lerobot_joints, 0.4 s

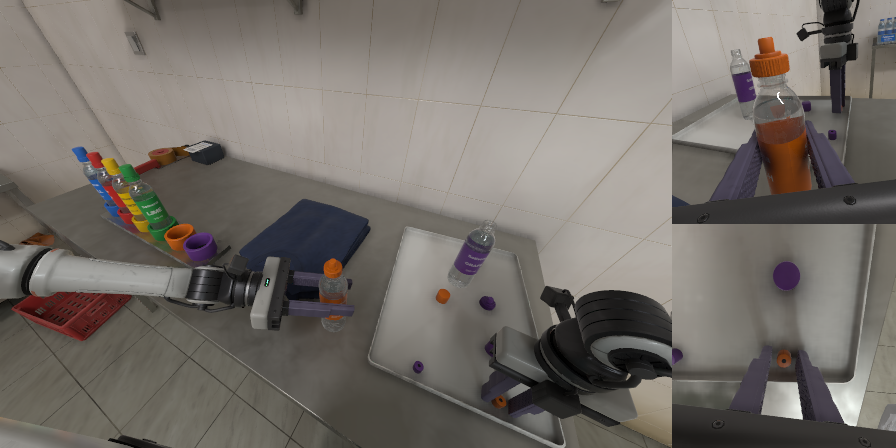R joints 106 59 -124 133 -98 70 90, 318 -233 21, 0 0 -100, -29 -96 0, 30. L joints 79 66 -118 118 -152 -25 33, 396 58 110, 25 -95 -17, -97 -25 0, 47. Torso joints 345. Base. Head 14 40. Camera 153 20 503, 74 18 -64, 24 -97 0
{"right_j1.pos": 105.8, "right_j2.pos": 58.8, "right_j3.pos": -123.7, "right_j4.pos": 133.4, "right_j5.pos": -97.8, "right_j6.pos": 69.8, "right_j7.pos": 90.3, "right_grip.pos": 24, "left_j1.pos": 79.2, "left_j2.pos": 65.8, "left_j3.pos": -118.1, "left_j4.pos": 118.0, "left_j5.pos": -152.4, "left_j6.pos": -25.2, "left_j7.pos": 32.8, "left_grip.pos": 37, "t1.pos": 344.5, "forward.pos": 0.0, "left.pos": 0.0, "turn_left.pos": 0.0, "pan.pos": 13.7, "tilt.pos": 40.1}

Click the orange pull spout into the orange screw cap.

{"right_j1.pos": 105.5, "right_j2.pos": 58.9, "right_j3.pos": -123.8, "right_j4.pos": 133.5, "right_j5.pos": -98.4, "right_j6.pos": 69.6, "right_j7.pos": 90.5, "right_grip.pos": 8, "left_j1.pos": 79.0, "left_j2.pos": 65.7, "left_j3.pos": -118.0, "left_j4.pos": 117.9, "left_j5.pos": -152.3, "left_j6.pos": -25.3, "left_j7.pos": 32.5, "left_grip.pos": 34, "t1.pos": 344.7, "forward.pos": -0.1, "left.pos": 0.0, "turn_left.pos": 0.0, "pan.pos": 13.9, "tilt.pos": 40.1}
